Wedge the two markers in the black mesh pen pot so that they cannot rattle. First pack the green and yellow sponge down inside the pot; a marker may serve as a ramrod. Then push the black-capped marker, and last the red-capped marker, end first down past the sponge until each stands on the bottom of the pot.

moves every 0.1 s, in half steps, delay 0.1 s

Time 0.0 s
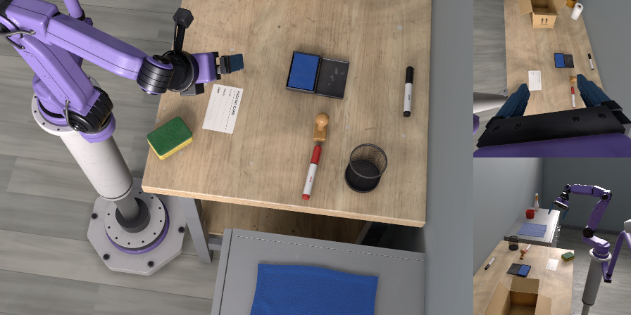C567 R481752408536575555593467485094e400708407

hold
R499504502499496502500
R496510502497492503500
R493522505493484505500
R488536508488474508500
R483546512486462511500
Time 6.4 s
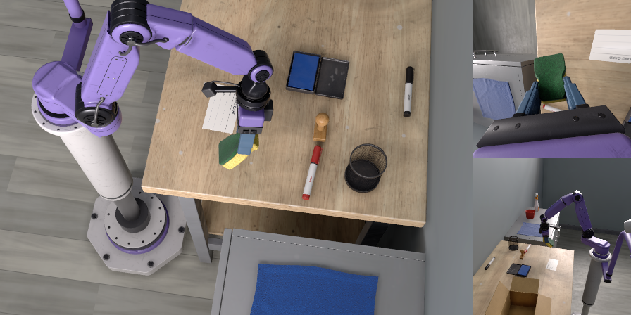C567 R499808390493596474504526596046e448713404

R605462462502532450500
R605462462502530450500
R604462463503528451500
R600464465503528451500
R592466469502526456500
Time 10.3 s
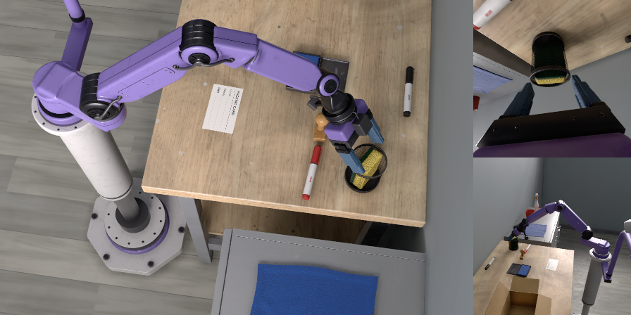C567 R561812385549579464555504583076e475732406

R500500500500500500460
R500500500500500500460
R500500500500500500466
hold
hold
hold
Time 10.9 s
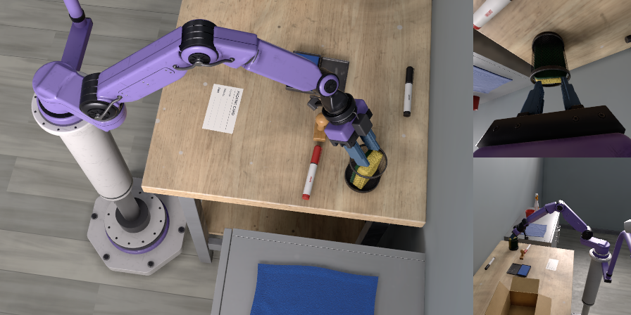C567 R561812385549579464555504583028e475732406

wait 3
R501500498
R504500495501500498500
R506502492504500498500
R508506491504500498500
R508512493503500497500
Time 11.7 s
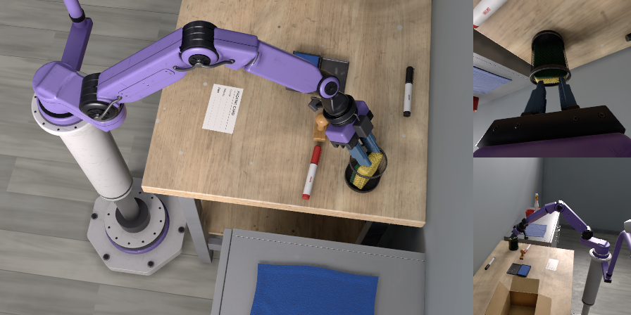C567 R562812383550580465555502583028e476733405

R505514497
R501514498
R500512500502500501500
R500508500
hold
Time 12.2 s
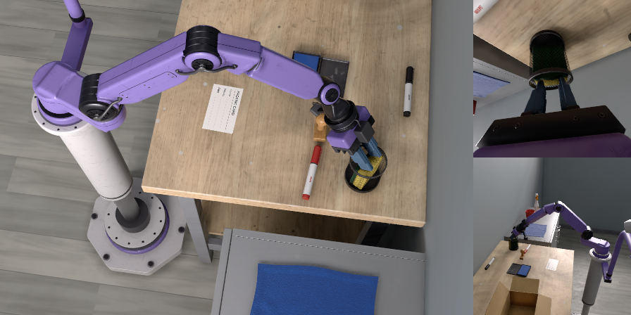C567 R563815383551579466555500583028e477734404

R500504500
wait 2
R500496500
R500486500
R500472503503502500500
R502460507507506498500
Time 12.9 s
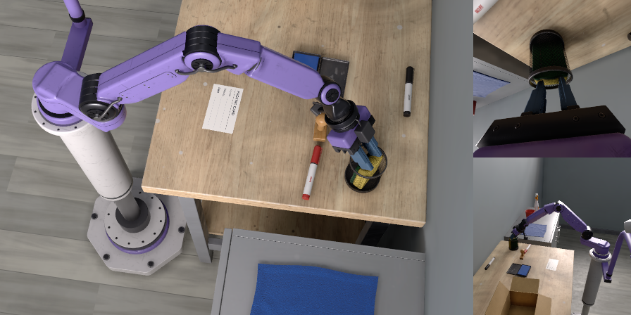C567 R563812383550580467556500583028e476733404

R509460515517514498500
R512466523524522499540
R515478533532528498540
R519488541541534497540
R520494545547536496540
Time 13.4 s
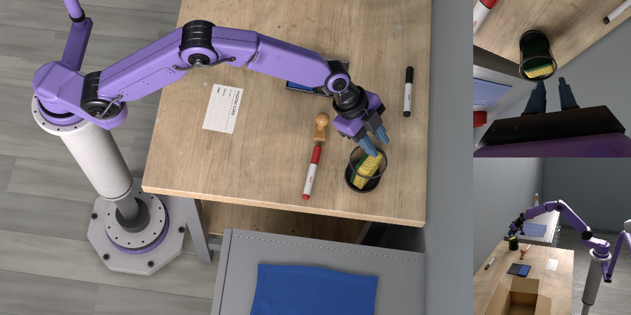C567 R566805389547585476570481569048e477733406

R522496546547538496511
R522502546545538498500
R522504546545536498500
R523506544545536498500
R525506543545536498500
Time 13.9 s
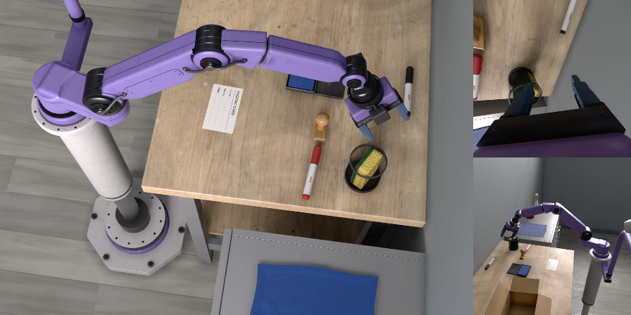C567 R573805403545590501588456520074e482738407

R525510543547534499500
R526512541547534499500
R524514540547534499500
R523516542547534499500
R521518540548534501500
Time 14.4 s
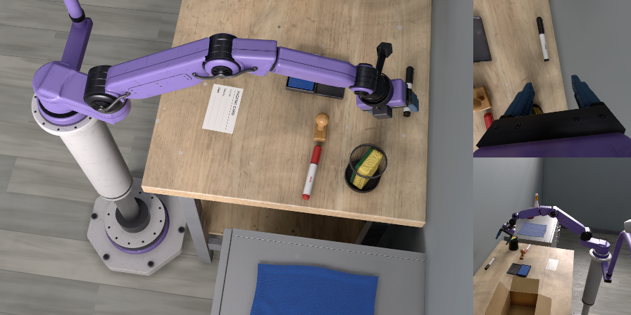C567 R580808414550583525586458470074e486745406

R521518540548532501500
R520520539548532501500e506524489
R517520539548530501500
R514518537547528499500
R512516536543526501500
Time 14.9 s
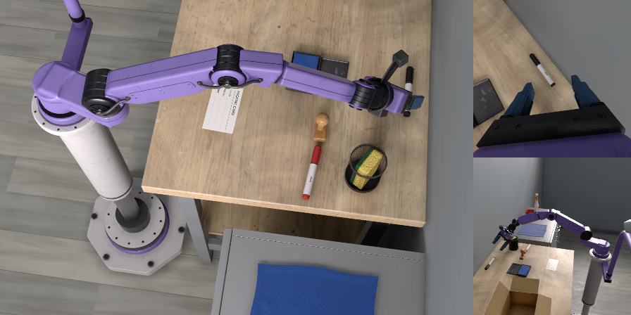C567 R585813424559569542572479434074e488751404

R510512529536522500500
R508510522528518500500
R506506515520512501500
R502502510510506500500
hold
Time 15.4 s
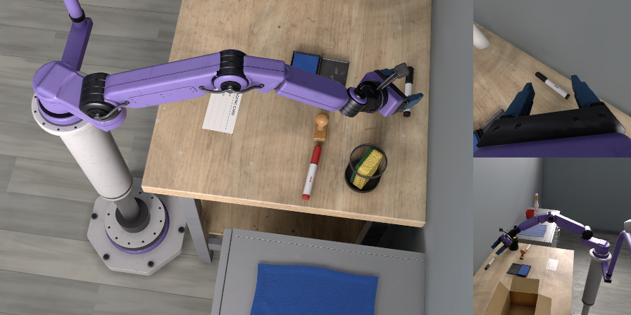C567 R587816431567556549560499420074e488754405

hold
R500500500
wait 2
R506510505502504501517
R516524513499508504500
R525542523497514507500
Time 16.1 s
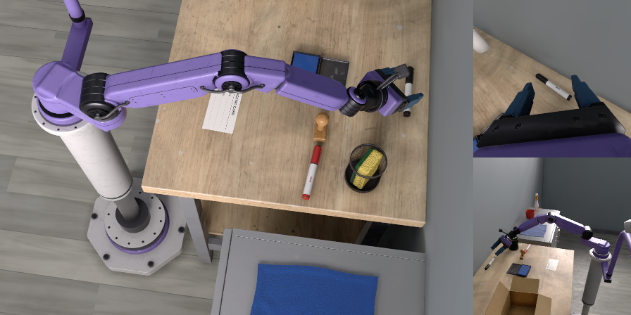C567 R589820433568558546556500417074e490756407

R534558528494520511500
R533560526495518509500
R525554520495514506500
R510544510496506505500
R491532508499496502500
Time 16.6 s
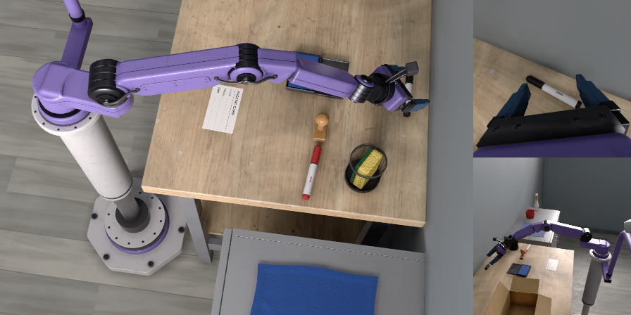C567 R595834438568564536546500411091e496768417

R473518501500488500500
R459508506500480500500
R451502507500474500500
R448502507500474500500
R451500507500474500500
